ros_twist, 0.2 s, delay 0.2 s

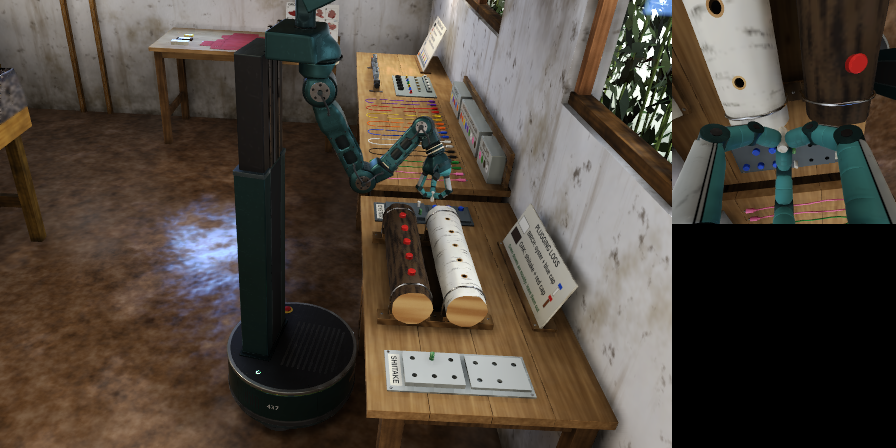R 469 50 177, -1 0 -100, -88 47 1, 7, tips 0 -13 135, 9 5 136, -10 6 136. Base. Camera 475 -1667 1063, -16 84 -51, 98 22 5

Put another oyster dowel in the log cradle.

twist: {linear: {x: 0.116, y: -0.192, z: -0.001}, angular: {x: 0.03, y: -0.02, z: -0.18}}
gripper: {position: 0.000}
thumb: {thumb_x: 0.000, thumb_y: 0.000, thumb_z: 0.000}
index: {index_x: 0.000, index_y: 0.000, index_z: 0.000}
middle: {middle_x: 0.000, middle_y: 0.000, middle_z: 0.000}
cmd_vel: {linear: {x: 0.000, y: 0.000}, angular: {z: 0.00}}
